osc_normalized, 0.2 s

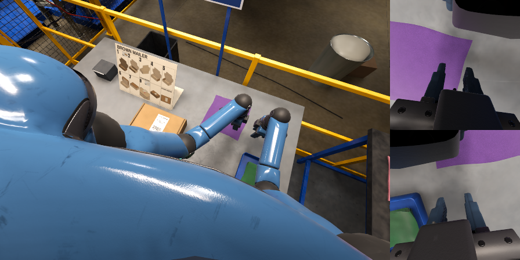R 515 -143 116, 4 12 -99, 100 -1 3, 34. L 516 -37 117, 3 -12 -99, -100 1 -3, 34. Base. Camera 86 25 896, 36 17 -92, 42 -91 0

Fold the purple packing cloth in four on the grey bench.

[0.000, 0.000, 0.000, 0.000, 0.000, 0.000, 0.28, 0.000, 0.000, 0.000, 0.000, 0.000, 0.000, 0.28, 0.119, 0.068, 0.000]
